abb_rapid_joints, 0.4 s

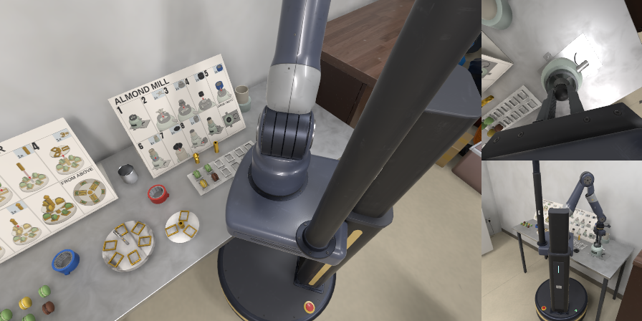R joints 85 35 114 0 31 -28, 87 -330 140, 0 0 -100, -84 -54 0, 24. Torso joints 575. Base. Camera 30 398 747, 20 -58 -79, -96 -29 -2
MoveAbsJ [85.2,34.7,114.2,0.0,30.9,-27.9], vmax, fine, tool0;
g_MoveTo 24.3;
Set_torso [575.2];
Set_base [0.0,0.0,0.0];

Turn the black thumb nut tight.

MoveAbsJ [85.1,34.8,114.1,-0.2,31.0,21.4], vmax, fine, tool0;
g_MoveTo 14.4;
